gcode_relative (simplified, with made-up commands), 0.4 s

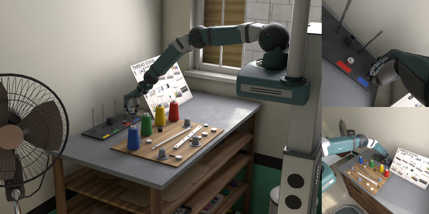R 778 -151 52, 2 -10 -100, 99 -10 3, 14, tips 14 30 124, 24 58 126, 7 59 125. Base. Camera -328 1674 846, 43 -84 -34, -89 -46 0

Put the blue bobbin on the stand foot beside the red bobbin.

G91 G1 X-0.4 Y0.3 Z-11.9 A2.1 B-0.4 C-3.3 S0.0
M100 (thumb) 0.6 2.3 -0.1
